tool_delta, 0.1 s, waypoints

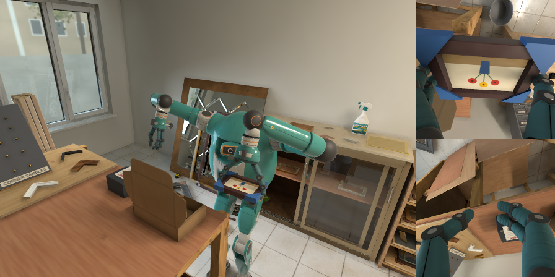R -275 510 1147, -27 93 -25, 64 -2 -77, 35, tips 0 -27 146, 12 26 147, -12 26 147. L 128 475 730, -13 96 -24, 86 -1 -51, 126, tips 0 80 142, 12 -85 139, -12 -83 141. Base. Camera 637, 1 38 93, 100 -2 0

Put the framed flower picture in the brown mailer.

R500500500500500500501t500500500i500500500m500500500 L474442524500500499500t500480507i500505503m500529510 B500500500
